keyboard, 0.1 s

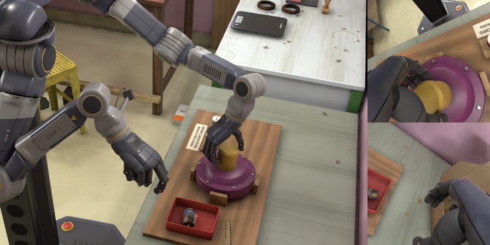R -57 876 913, 0 100 0, 91 0 -41, 60, tips 15 9 124, 23 84 126, 6 84 125, -10 40 66, -21 39 59. L 166 989 1165, 34 94 1, 94 -34 3, 64, tips 20 -8 124, 20 -88 125, 3 -87 125, -13 -82 122, -28 -85 109. Base. Camera 1123, 3 61 79, 100 -4 0

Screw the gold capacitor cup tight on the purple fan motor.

R> x1 L> r10 q4 z27 thumb -1 2 0 index 0 -2 0 middle 0 -2 0 ring 0 -2 0 little 0 -3 -1
